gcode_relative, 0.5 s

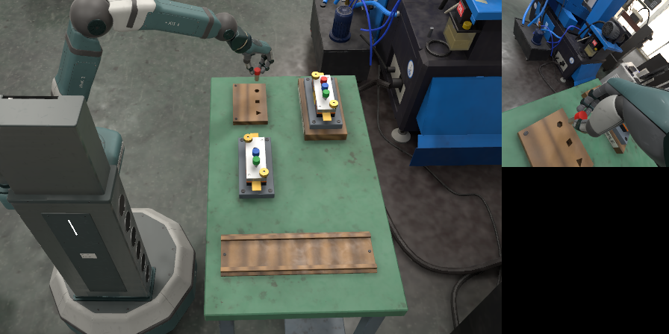R 323 -518 116, 0 0 -100, 43 -90 0, 14, tips 15 31 124, 24 59 125, 6 61 125. Base. Camera -858 -496 1171, 60 0 -80, 0 -100 1

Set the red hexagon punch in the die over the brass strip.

G91 G1 X-99.5 Y-2.0 Z15.9 A5.2 B2.5 C-9.8 S0.6
M100 (index) -0.3 -1.3 -0.1
M100 (middle) 0.1 -1.2 -0.4
